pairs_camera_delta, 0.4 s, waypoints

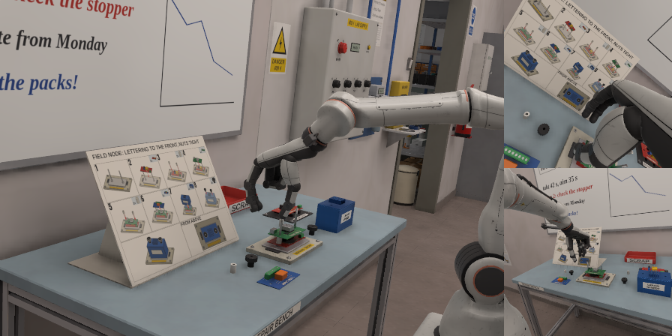R 44 98 1402, -13 97 22, -85 -22 48, 55, tips 21 28 177, 33 105 178, 9 104 178, -14 58 94, -30 55 84. Base. Camera 513, 10 -97 -21

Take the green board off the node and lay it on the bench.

position x=+49 y=-12 z=+70 rotation rx=-0.2 ry=+0.5 rz=-1.1 grip=-1 thumb thumb_x=+0 thumb_y=-1 thumb_z=+0 middle middle_x=+0 middle_y=-1 middle_z=+0 ring ring_x=+0 ring_y=+0 ring_z=+0 little little_x=+1 little_y=+0 little_z=-1 | base forward=+0 left=+0 turn_left=+0.0
